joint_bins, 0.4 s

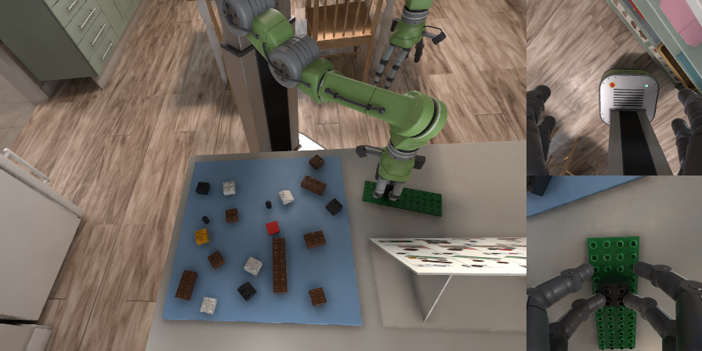R joints -1 8 40 51 137 123 19, 560 -193 904, -1 0 -100, -48 87 0, 40, tips 18 -28 146, 18 28 147, -18 17 145, -18 -18 145. L joints -15 -51 87 73 126 140 -128, 370 118 987, 0 0 -100, 0 -100 0, 126, tips 18 74 147, 18 -74 147, -18 -74 147, -18 74 147. Torso joints 810. Base. Camera 682 -622 1565, -48 30 -83, 68 72 -13

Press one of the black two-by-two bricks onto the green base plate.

128 128 127 127 129 127 127 83 128 128 128 128 128 128 128 128 128 128 128 128 128 128 128 128 128 128 128 255 128 128 128 128 128 128 128 128 128 128 128 128 128 128 128 128
